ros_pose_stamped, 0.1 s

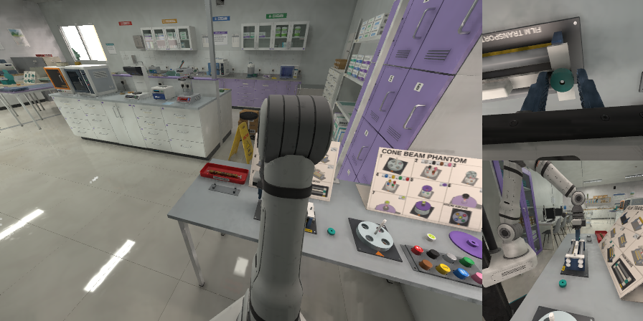R 399 -255 91, 0 0 -100, 78 63 0, 35. Base. Camera 0 105 638, 72 -42 -55, -51 -86 0
pose: {position: {x: 0.3992, y: -0.2545, z: 0.0909}, orientation: {x: 0.432, y: 0.902, z: -0.001, w: 0.003}}
gripper: {position: 0.0354}
base: {forward: 0.0000, left: 0.0000, turn_left: 0.000}

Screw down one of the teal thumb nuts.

pose: {position: {x: 0.3992, y: -0.2545, z: 0.0907}, orientation: {x: 0.289, y: 0.957, z: -0.001, w: 0.003}}
gripper: {position: 0.0224}
